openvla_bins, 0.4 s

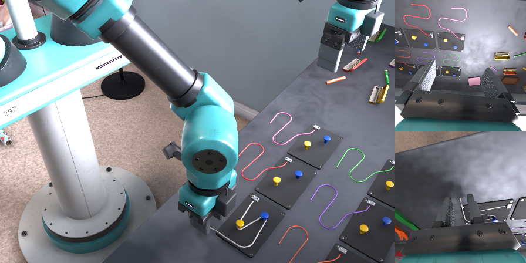R 17 154 734, -1 73 68, 62 -53 57, 30. L 279 -153 783, 0 73 69, 70 -49 52, 94. Camera 1405, 0 -73 -69

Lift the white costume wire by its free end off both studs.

128 136 136 128 128 128 80 128 128 128 128 128 128 255
